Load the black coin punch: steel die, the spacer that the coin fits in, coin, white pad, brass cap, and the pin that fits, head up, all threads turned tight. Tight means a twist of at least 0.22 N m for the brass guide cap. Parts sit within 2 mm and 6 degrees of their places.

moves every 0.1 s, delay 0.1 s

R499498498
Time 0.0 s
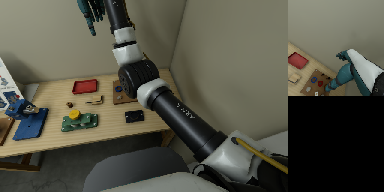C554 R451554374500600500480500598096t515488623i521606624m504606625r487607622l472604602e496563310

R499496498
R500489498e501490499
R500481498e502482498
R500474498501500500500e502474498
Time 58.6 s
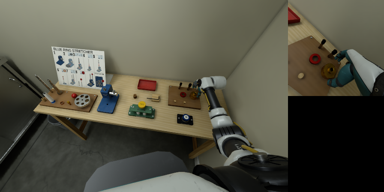C552 R594665389500600500499500600073t515503625i524591626m506591625r490540566l479539560e578613286

R498513498
R498515498
R499513499
R499511499
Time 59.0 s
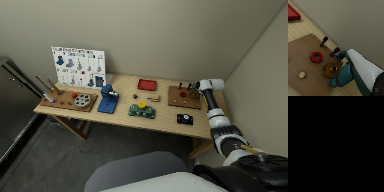C552 R594671389500600500499500600073t515503625i524591626m506591625r490540566l479539560e576614287

R499509499
R499504499
R499499499500500500500
hold
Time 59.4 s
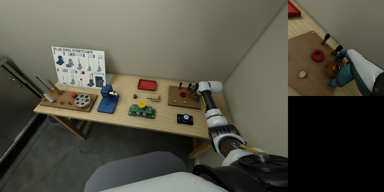C552 R593674389500600500499500600073t515503625i524591626m506591625r490540566l479539560e575614287

hold
hold
hold
R500498499
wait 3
Rt500504500i500496500m500495500
hold
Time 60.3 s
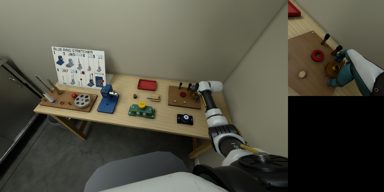C552 R594674389500600500499500600071t515503625i524590626m506590625r490540566l479539560e575614288

Rt500504500i500496500m500495500
Rt500504500i500496500m500495500
Rt500504500i500496500m500495500
Rt500504500i500495500m500495500
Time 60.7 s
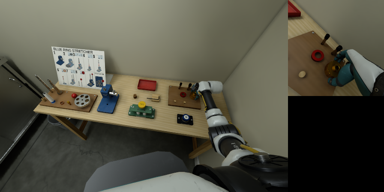C552 R594674389500600500499500600060t515509625i524584626m506583625r490540566l479539560e575614288

Rt500504500i500495500m500495500
Rt500504500i500495500m500495500
Rt500499500i500495500m500500499
Rt500507500i500497500m500497499r500500499l500500499
Rt500516498i499494499m500493498r500500497l500500497
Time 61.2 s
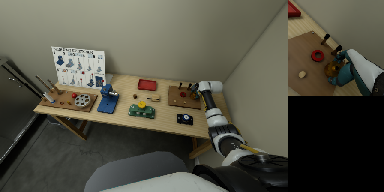C552 R594674389500600500499500600054t515510625i524579626m506580625r490540566l479539559e575614288

Rt501524497i499491499m500490498
R499494498m500490498r500500497l501501497
R498487497500499500500t502523496i499488498m500488497r500500497
R494480490500496500500r500500497l501501498
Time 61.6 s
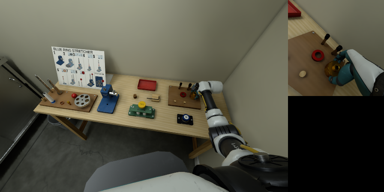C552 R593672388500600500499500600051t515513625i524579626m506579625r490540562l479540556e576614286

R488478477500491500500r500500497l500500498
R483478467500487500500
R481481464500484500500r500501497l500500498
R480486465500482500500
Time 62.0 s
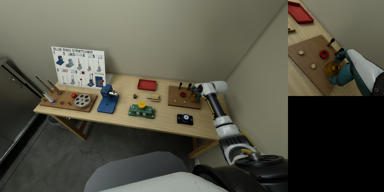C552 R587665377500600500482500598051t515513625i524579625m506579625r490540559l479540553e586615273

R480490467500481501500
R481491468500482501500m500488498r499501499l500501499
R482493469500482500500
R482494468500482500500
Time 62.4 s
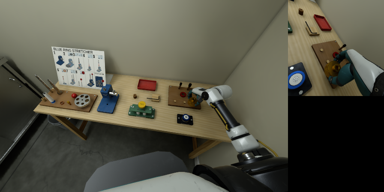C552 R580662363501600500456500590051t516513625i524579625m506578625r490542557l478541552e597611262

R481495466499482501500r500501499l500501499
R480497464499482501500
R479501464500484501500
R482505468500487500500
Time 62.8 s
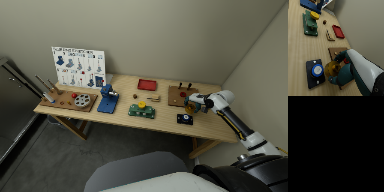C552 R571662348500600500434500576051t516513625i524579625m506578626r490542556l478542551e605603253

R488508479500492500500
R493507490500496500500
hold
R499499500
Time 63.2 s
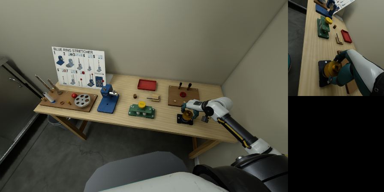C552 R568665342500600500429500570051t516513625i524579625m506578626r490542556l478542551e606603250

hold
hold
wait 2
R498499500
hold
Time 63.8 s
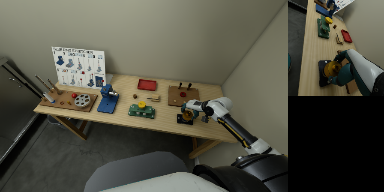C552 R568665342500600500429500570051t516513625i524579625m506578626r490542556l478542551e605604250

hold
R499497501
hold
hold
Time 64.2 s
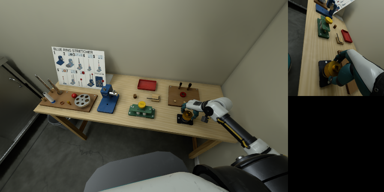C552 R568665342500600500429500570051t516513625i524579625m506578626r490542556l478542551e605604250

R499499501
R499501501
R499502501
R498502500
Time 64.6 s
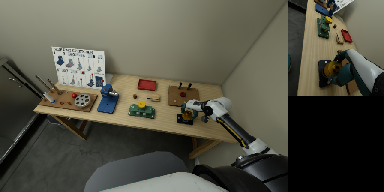C552 R568667343500600500429500570051t516513625i524579625m506578626r490542556l478542551e604605250

R498503500
R499503500
R499502500
R499502500
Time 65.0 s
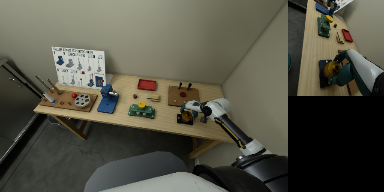C552 R568669343500600500429500570051t516513625i524579625m506578626r490542556l478542551e602607250

R500500500
R501498500
R501498500
hold
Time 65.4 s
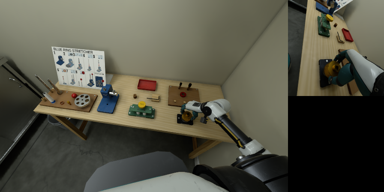C552 R569669343500600500429500570051t516513625i524579625m506578626r490542556l478542551e602607250

R498498500
R496498500
R496499499
R497501499
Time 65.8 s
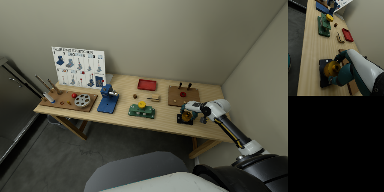C552 R568670343500600500429500570051t516513625i524579625m506578626r490542556l478542551e602608250

R499502500
R499503500
R499503500
R499502500
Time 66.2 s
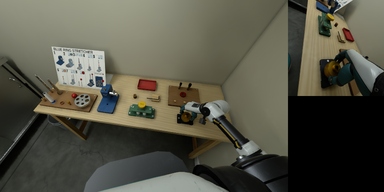C552 R568672343500600500429500570051t516512625i524578625m506578626r490542556l478542551e600610250

hold
R499499500
hold
hold
R499499500499506500500t500521497i498491499m500490497r500501500
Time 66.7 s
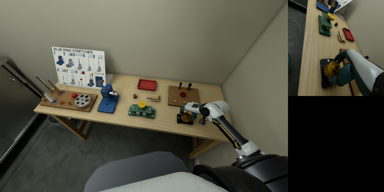C552 R568672343500600500429500570051t516512624i524578625m506578626r490542556l478542551e600610250

R499499500499514500500t500520497i498492499m500491497
R499499500500526500500t500519497
R499499500500536499500t501518498i499493499m501492498
R498499500500543499500t501517498
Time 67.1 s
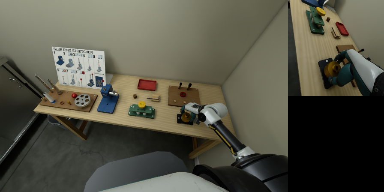C552 R568672343500600500457500590051t515512624i524578625m506578625r490543556l478542551e595615244

R498499501500547499500
R499499501500548500500m500492498
R499499501500549500500
R498499501499550499500
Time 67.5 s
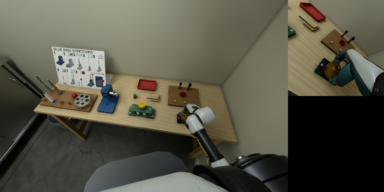C552 R569672343499600500526500597051t514512624i524578625m506578625r490543556l478542551e573627240

R498499501499550499500
R498499501499550499500
R499499501499550500500t504516498
R499499501499550500500
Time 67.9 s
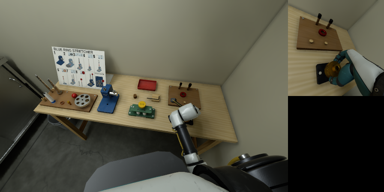C552 R569672343499600500584500554052t514512624i524578625m506579625r490543556l478542551e552633249

R498499501499550500500
R498499502499549500500
R498499502499550500500
R499498502499537500500
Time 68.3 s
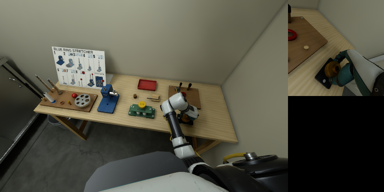C552 R569672343500600501599500483052t514512624i524579625m506579625r490543556l478542551e544631267

R499498502500517500500
hold
Rt506516498
R499498500500500500500
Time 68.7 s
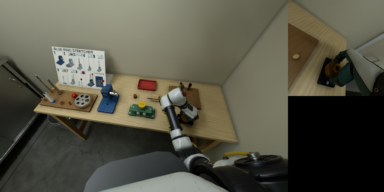C552 R569672343501600501595499468051t514512624i524579625m506579625r490543556l478542551e544630270

hold
hold
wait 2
R499499502500499501500t502509499i499496500m500495499
R499500503499498501500t500501500i500499500m500499500
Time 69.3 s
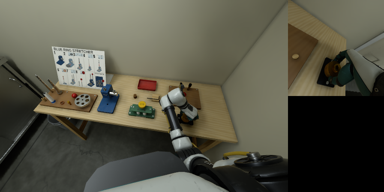C552 R569672342501600501595499468052t516512624i524579625m506579625r490543556l478542551e544630270

R499500503499498501500t500498500i500502500m500502500
R499499502500496501500t500496500i500504500m500504500
R499499502500490501500t501494500i500506500m500507500r500499502l500499501
R499499500499482501500t500496500i500505500m501506500r500497503l500498503
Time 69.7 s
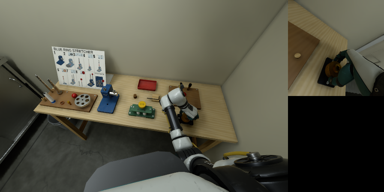C552 R569672343500600501597500475061t515508624i524584625m506584625r490543557l478542551e544630269

R498500499499467500500m501503500r500497504l501498506
R499499499500453500500r500499506l500499504
R499499498500446500500t500501500l500500502
R499498499501446500500r500500502l500500502
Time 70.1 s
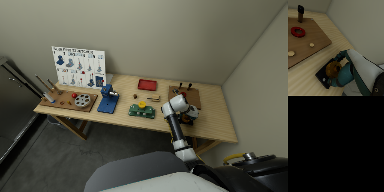C552 R569673343500600499593500536066t515506624i524587625m507587625r490540563l478540556e549633254

R499498499501445500500r500500502
R499498500500445500500r500500502
R498499500500445501500r500500502l501500501
R498499500500445501500
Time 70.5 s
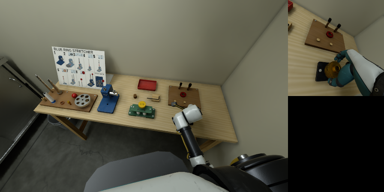C552 R569673343500600499538501592065t515507624i524587625m507587625r490540565l478540558e568629241

R498499499500448501500r500500501
R499499499500451501500l500499501
R499498500500454501500
R499498500500456501500
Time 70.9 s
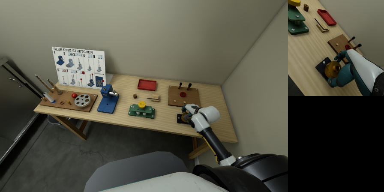C552 R568673343501600500466501594065t515507624i524587625m507587625r490540566l479539559e591617243

R499499500500458501500
R499498500500458501500
R499498501500458501500
R499498501499456501500
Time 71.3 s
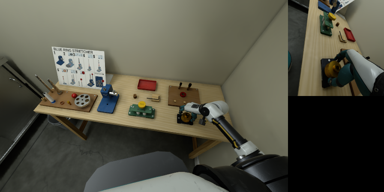C552 R568673343501600500418500557065t515507624i524587625m507587625r490540566l479539559e599610253

R500497500499453500500
R499497500500450500500
R499498500499447501500
R498498499499454501500
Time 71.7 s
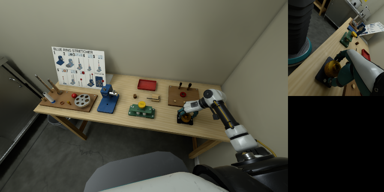C552 R569673343501600501401501488065t515507624i524587625m507587625r490540566l479539559e589614270

R498497499499474501500
R499497499499492500500
hold
hold
